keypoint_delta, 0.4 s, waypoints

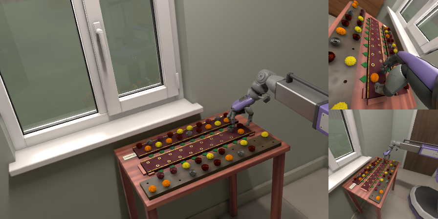R 255 739 1224, 0 100 0, -100 0 9, 47, tips 15 16 122, 24 78 123, 6 78 123, -8 30 72, -18 31 65. Camera 804, -5 46 89, 99 12 0

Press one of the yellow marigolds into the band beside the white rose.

R590504452495501498504500497t500501500i500501500m500500500r500501506l500502506
